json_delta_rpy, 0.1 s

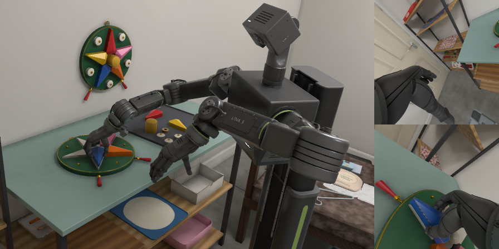R 551 -286 51, 0 -6 -100, 100 -7 0, 35, tips 12 13 104, 19 58 105, 5 63 105, -9 36 47, -18 35 43. L 408 179 258, 0 0 -100, -100 0 0, 81, tips 13 10 103, 18 -89 104, 3 -90 105, -11 -90 102, -24 -88 86. Base. Camera 684 1003 831, -31 -84 -44, -95 30 10

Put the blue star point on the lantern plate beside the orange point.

{"right": {"position": {"x": 0.1, "y": 0.0, "z": -3.6}, "grip": 0.25}}
